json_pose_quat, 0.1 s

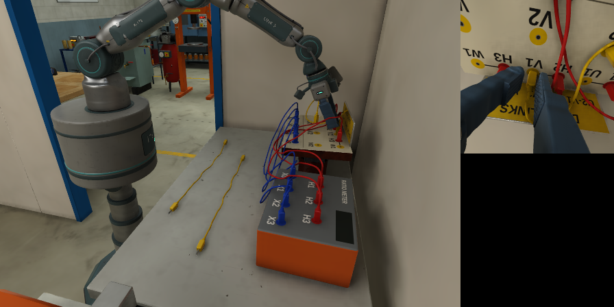R 819 -151 186, 41 -11 -91, 32 95 3, 20. Base. Camera 502 -1032 532, -2 89 -46, 100 1 -2
{"arm": {"position": [0.819, -0.151, 0.186], "rotation": [0.215, 0.164, 0.963, -0.020], "gripper": 0.020}, "base": [0.000, 0.000, 0.000]}

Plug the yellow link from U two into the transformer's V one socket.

{"arm": {"position": [0.800, -0.154, 0.227], "rotation": [0.185, 0.135, 0.972, -0.049]}}
